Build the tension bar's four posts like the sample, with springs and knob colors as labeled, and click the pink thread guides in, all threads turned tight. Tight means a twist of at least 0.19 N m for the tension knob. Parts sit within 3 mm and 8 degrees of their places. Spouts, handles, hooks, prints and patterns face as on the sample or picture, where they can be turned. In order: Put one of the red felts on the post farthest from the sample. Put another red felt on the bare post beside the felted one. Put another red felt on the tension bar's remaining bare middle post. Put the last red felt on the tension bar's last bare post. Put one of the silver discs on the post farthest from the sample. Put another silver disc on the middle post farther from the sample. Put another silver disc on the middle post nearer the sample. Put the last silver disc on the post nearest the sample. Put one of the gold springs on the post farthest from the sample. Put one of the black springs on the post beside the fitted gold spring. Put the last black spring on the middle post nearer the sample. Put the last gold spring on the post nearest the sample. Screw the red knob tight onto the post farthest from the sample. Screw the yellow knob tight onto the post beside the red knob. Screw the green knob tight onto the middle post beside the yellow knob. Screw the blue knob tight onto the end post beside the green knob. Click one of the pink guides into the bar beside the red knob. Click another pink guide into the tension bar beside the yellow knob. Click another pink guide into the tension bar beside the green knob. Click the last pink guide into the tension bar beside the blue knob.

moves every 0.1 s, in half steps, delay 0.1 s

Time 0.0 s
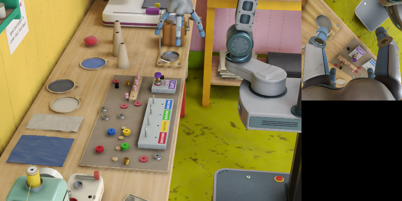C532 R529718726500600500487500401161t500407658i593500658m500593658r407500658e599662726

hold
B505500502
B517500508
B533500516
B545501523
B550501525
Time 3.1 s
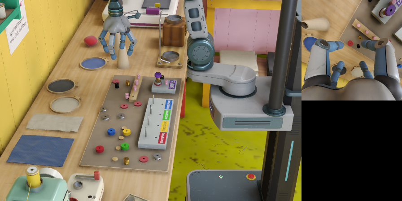C532 R464736717501600500466500406067t500460658i545500658m500546658r454500658e535663712

R487548500501516503500t500512500i487500500m500487500r513500500
R493542502500516500500t500513500i487500500m500487500r513500500
R496532499500512500500t500506500i487500500m500487500r513500500
R500524500499508502500t500505500i494500500m500494500r506500500
R500512500i494500500m500494500r506500500
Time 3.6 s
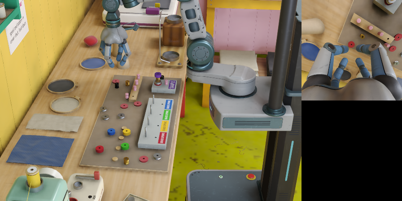C532 R462746716500600500455500411034t500474658i527500658m500528658r472500658e532664711

R500504500500502500500t500504499i496500498m500496498r504500498
R500500500t500507497i489500496m500489496r511500496
Rt500499500i498500500m500498500r502500500
Rt500498501i501500501
Rt500492502i508500502m500507502r493500502
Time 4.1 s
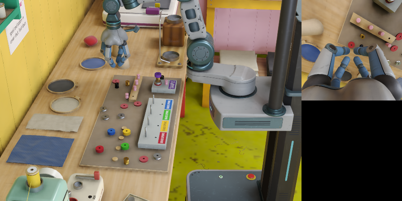C532 R462746717500600500454500411026t500477657i522500657m500522657r478500657e532664711

R498500499i506500501
R496514501t500496500
R496542501
R496564501
R496574499
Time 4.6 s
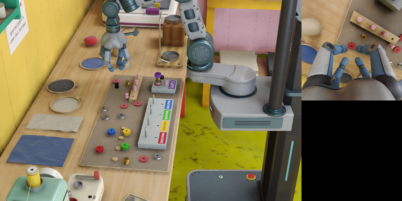C532 R461754717500600500454500411036t500472658i528500658m500527658r473500658e529665712

R496566499
R498548499
R500526500
R502510501
hold
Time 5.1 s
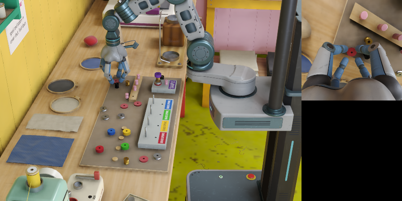C532 R461765716500600500454500411036t500472658i528500658m500527658r473500658e524667712

hold
hold
R500502500
R500504500
R500508500
R500508500
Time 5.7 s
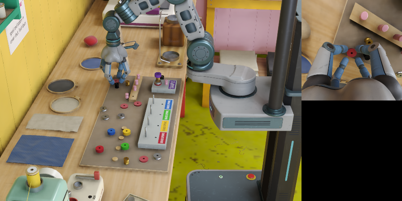C532 R461766717500600500454500411036t500472658i528500658m500527658r473500658e524667712

R498508499
R500500500
hold
hold
hold
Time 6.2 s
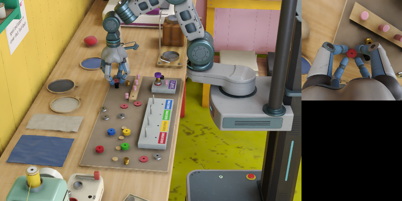C532 R461766716500600500454500411036t500472658i528500658m500527658r473500658e524667712

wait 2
R500498500
R500496500t500505500i495500500m500495500r506500500
hold
Rt500505500i494500500m500495500r506500500
Rt500505500i494500500m500495500r506500500
Rt500505500i495500500m500495500r506500500
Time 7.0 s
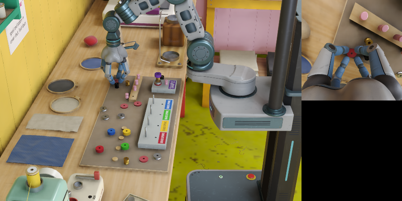C532 R461766716500600500454500411026t500477658i522500658m500522658r478500658e524667712

Rt500505500i494500500m500495500r506500500
Rt500505500i494500500m500494500r506500500
Rt500506500i494500500m500494500r507500500
Rt500506500i493500499m500494500r507500499
Rt500501499i498500499m500494499r507500499
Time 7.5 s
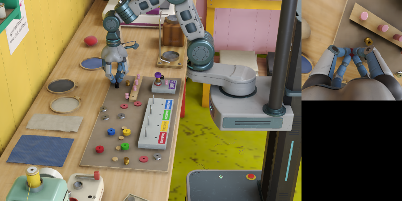C532 R461765717500600500454500411011t500484658i516500658m500515658r486500659e524666712

Rt500503498i495500497m500497498r505500497
Rt500506497i491500496m500493496r509500495
Ri491500496
Rr508500496
hold
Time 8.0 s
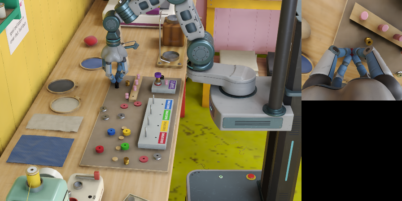C532 R461765717500600500454500411009t500486658i515500658m500514658r487500658e524667712

hold
R504480495
R507458485
R513442458500504500500
R521442431500506500500
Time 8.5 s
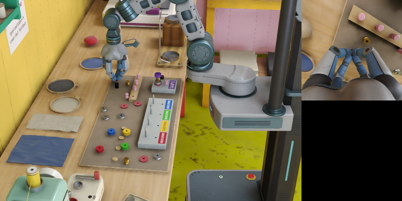C532 R462760714500600500454500411007t500487657i514500658m500513657r488500658e529665710

R528450410500510500500
R531462401501512498500
R530472396501512498500
R531480394501512498500
R532484395498514499500
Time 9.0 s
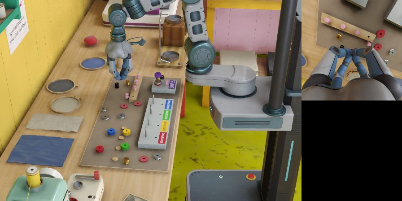C532 R469749690500600501446500416007t500487657i514500658m500513657r488500658e538662699

R532486395498514499500
R532490395498512499500
R532492395500512500500
R532494395500514500500
R531496392500514500500
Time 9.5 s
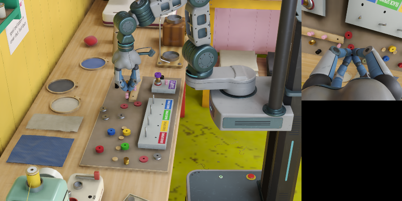C532 R478746662500600501436500424007t500487657i514500658m500513657r488500658e542662689

R533498393498512499500
R532500395498512499500
R532502395498512499500
R532504395500514500500
R532506395500514500500
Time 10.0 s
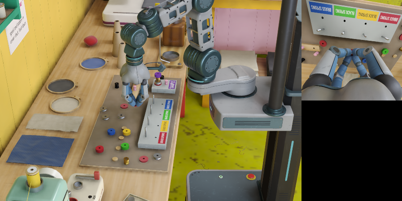C532 R486746633500600500427500432007t500487657i514500658m500513657r488500658e541663675

R531508399498512499500
R525512413498510499500
R518514436498508499500
R510510468
R503502490
